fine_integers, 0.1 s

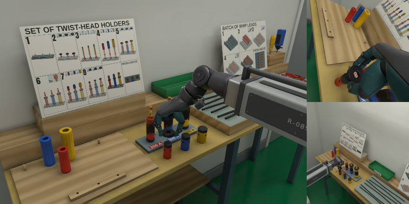R 631 19 108, 0 -1 -100, 81 59 0, 38, tips 15 18 122, 24 70 123, 6 72 123, -8 28 64, -17 31 56. Base. Camera 146 581 572, 64 -64 -43, -71 -71 1
63137,1891,10836,14202,27965,-63,3768,1485,1845,12164,2428,7017,12299,624,7210,12271,-792,2839,6440,-1707,3096,5650,0,0,0

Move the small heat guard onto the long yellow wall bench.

62958,1876,8135,14117,28060,-38,2315,1711,3952,11655,2275,5895,12089,587,6161,11972,-806,2846,6290,-1664,3107,5729,-2,-6,0
